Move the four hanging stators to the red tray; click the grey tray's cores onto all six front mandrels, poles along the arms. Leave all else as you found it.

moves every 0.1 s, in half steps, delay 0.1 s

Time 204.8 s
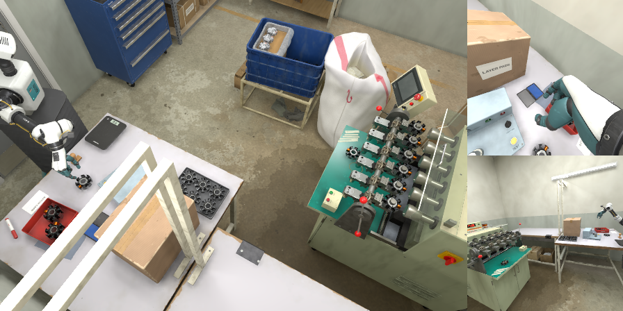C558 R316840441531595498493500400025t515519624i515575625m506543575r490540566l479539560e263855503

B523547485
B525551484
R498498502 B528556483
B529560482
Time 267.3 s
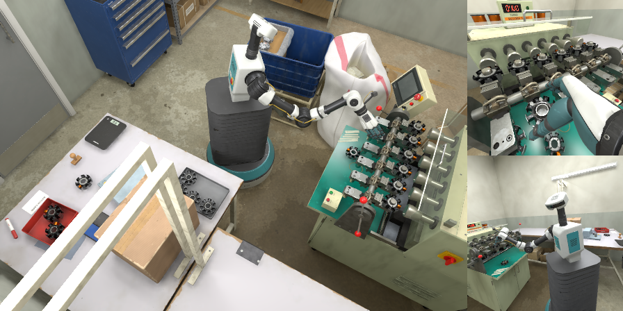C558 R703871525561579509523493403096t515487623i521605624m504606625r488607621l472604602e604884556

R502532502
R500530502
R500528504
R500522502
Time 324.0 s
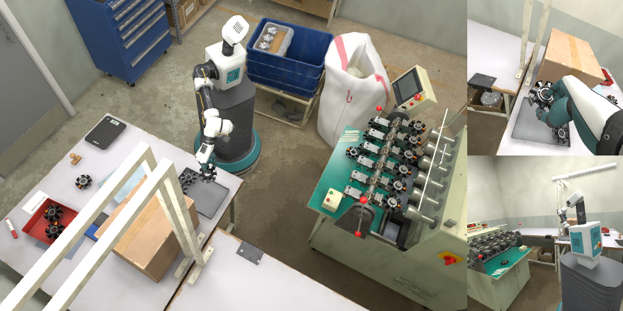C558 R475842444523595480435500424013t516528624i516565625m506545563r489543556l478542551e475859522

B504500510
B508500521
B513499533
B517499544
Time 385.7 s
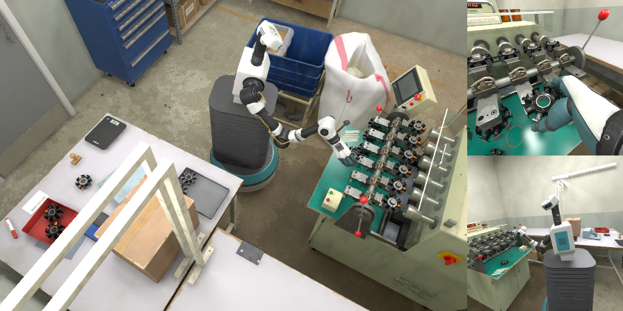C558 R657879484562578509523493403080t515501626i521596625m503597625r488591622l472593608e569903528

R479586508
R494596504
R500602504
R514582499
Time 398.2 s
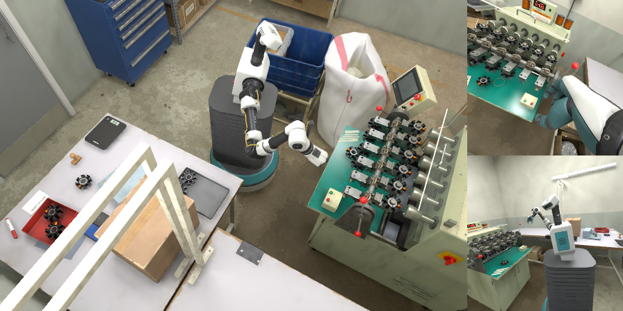C558 R600832450515595527587500451025t515519624i515575625m506544574r490540566l478539559e526848477

B488499463
B485499454
B482499444
B479498437
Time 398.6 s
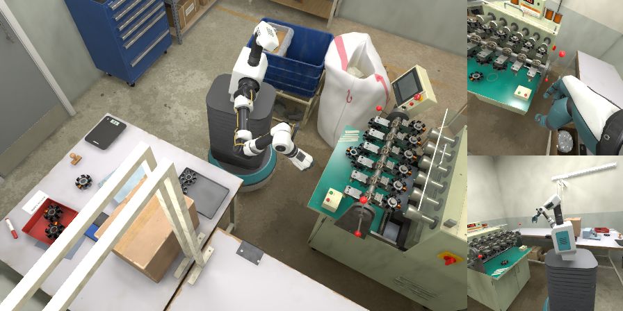C558 R576832443518595525581500442025t515519624i515575625m506544574r490540566l478539559e504848479

B477498430
B475498425
B473499419
B472499417
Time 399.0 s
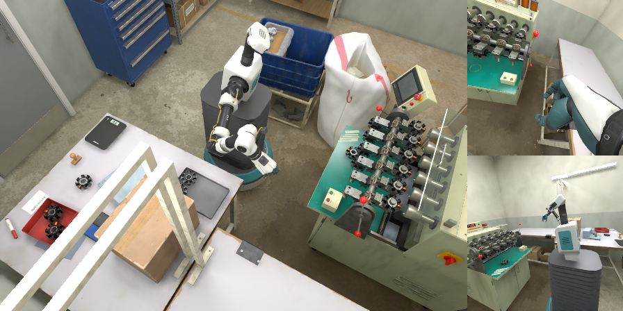C558 R533832438523595521568500426025t515519624i515575625m506544574r490540566l478539559e467848488

B472499416
B472499417
B473499417
B474499420
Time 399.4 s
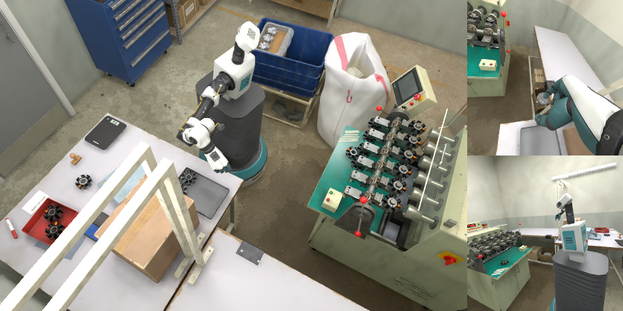C558 R481832444527595515548500412025t515519624i515575625m506544574r490540566l478539559e430848507

B476498427
B477498431
B480499440
B483499447
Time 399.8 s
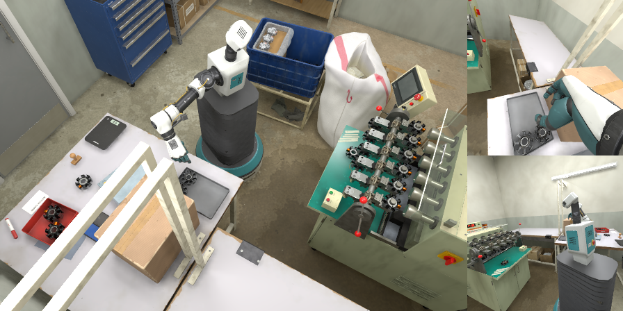C558 R438832458530595509529500404025t515519624i515575625m506544574r490540566l478539559e402848530

B486499458
B489499467
B493499478
B497499489
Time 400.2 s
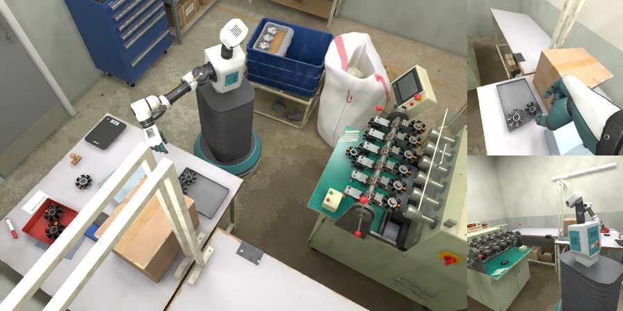C558 R416832470530595505517500402025t515519624i515575625m506544574r490540566l478539559e391848543

hold
hold
hold
hold
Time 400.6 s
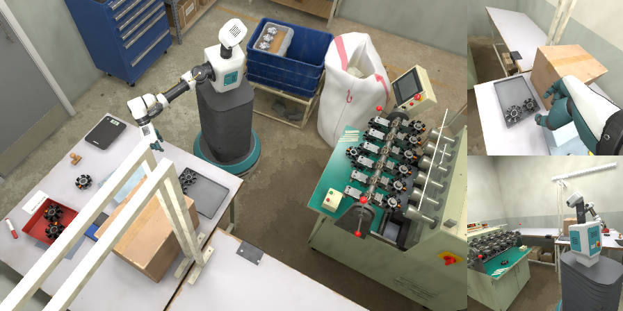C558 R414832471530595505516500401025t515519624i515575625m506544574r490540566l478539559e390848543

hold
R514506501500496500500
R532520495500492500500
R553538488500486500500
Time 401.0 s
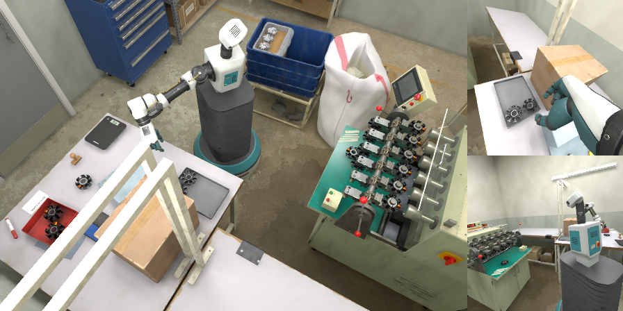C558 R416833471530595506518500402025t515519624i515575625m506544574r490540566l478539559e390849543

R567550484500480500500
R573562482500476500500
R569570484500474500500
R557578487498474500500
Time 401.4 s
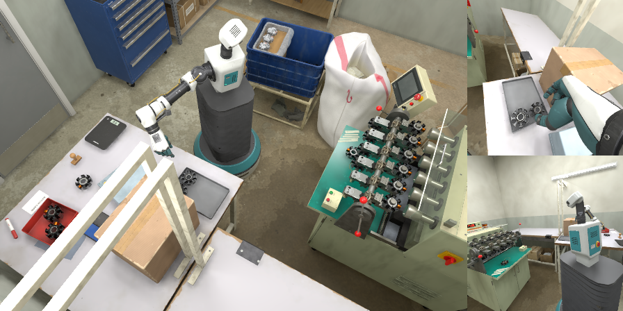C558 R429845467529595510531501405025t515519624i515575625m506544574r490540566l478539559e394856541

R547584490498472500500
R534592493500472498500
R526596496500472498500
R522598496500472500500
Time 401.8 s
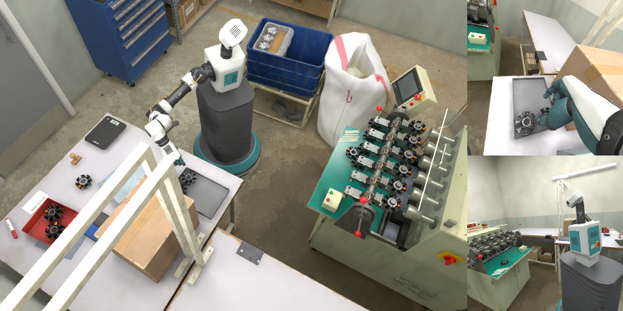C558 R437863465527595516549500413025t515519624i515575625m506544574r490540566l478539559e394863543

R520598496498472500500
R522598496500472500500
R520596496500472500500
R520592498500474500500
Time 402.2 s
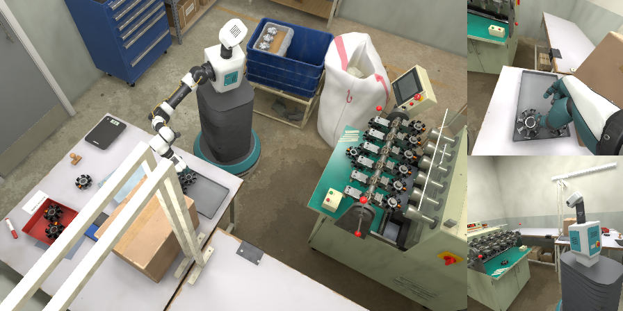C558 R441883464524595521565500424025t515519624i515575625m506544574r490540566l478539559e399872543

R514582499498478500500
R508566501498486500500
R504544502
R502520504
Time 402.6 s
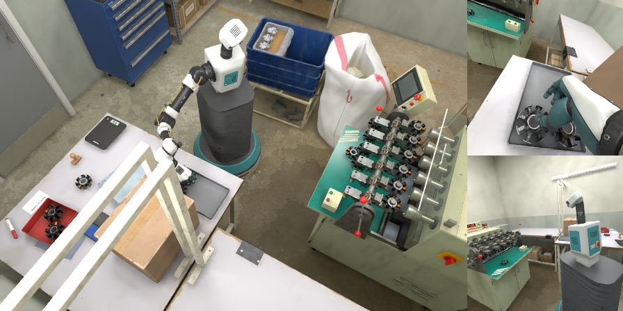C558 R443899463521595523575500433025t515519624i515575625m506544574r490540566l478539559e403878543

hold
hold
R500496502
hold
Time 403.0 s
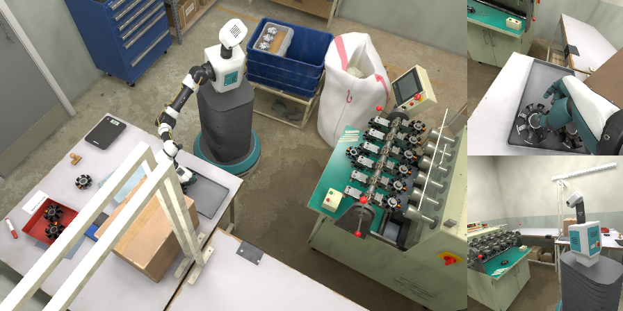C558 R443901463521595523574500433025t515519624i515575625m506544574r490540566l478539559e403879543

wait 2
R500510502
R498522502500500502500
R498532502
R500528500
